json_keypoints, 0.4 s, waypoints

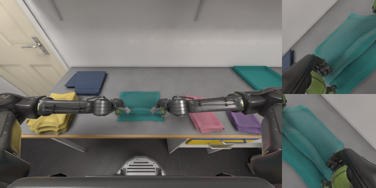R 408 -123 830, -4 0 -100, 98 17 -4, 36, tips 15 21 124, 21 72 125, 4 73 126, -12 72 122, -28 74 109. L 409 129 830, -3 0 -100, -99 17 3, 36, tips 15 -22 124, 21 -72 125, 4 -72 125, -13 -73 121, -28 -74 109. Base. Head 0 49. Camera 101 0 1354, 66 0 -75, 0 -100 0
{"right": {"points": [412.5, -123.4, 950.2, 380.1, -128.3, 831.3, 435.7, -118.6, 829.2], "thumb": [15.4, 21.0, 124.2], "index": [21.1, 72.3, 125.2], "middle": [4.2, 72.6, 125.6], "ring": [-12.4, 72.4, 121.7], "little": [-27.5, 74.3, 108.9]}, "left": {"points": [412.9, 128.7, 950.4, 381.6, 133.5, 831.4, 436.3, 124.2, 829.6], "thumb": [15.2, -21.7, 124.4], "index": [20.8, -72.2, 125.4], "middle": [4.1, -72.3, 125.2], "ring": [-12.6, -72.7, 121.2], "little": [-28.0, -74.0, 109.4]}, "base": [0.0, 0.0, 0.000], "head": [-0.001, 0.849]}

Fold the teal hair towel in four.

{"right": {"points": [383.0, -121.2, 954.4, 339.7, -128.5, 839.2, 394.5, -118.4, 831.7], "thumb": [15.3, 21.1, 124.2], "index": [21.1, 72.1, 125.2], "middle": [4.4, 72.2, 124.7], "ring": [-12.3, 72.9, 121.7], "little": [-28.3, 74.0, 109.5]}, "left": {"points": [382.7, 125.8, 953.8, 340.3, 133.4, 838.5, 394.2, 123.8, 831.2], "thumb": [15.0, -22.0, 124.5], "index": [20.8, -72.1, 125.4], "middle": [4.2, -72.2, 125.2], "ring": [-12.7, -72.8, 121.1], "little": [-27.6, -73.5, 109.5]}, "head": [0.001, 0.849]}
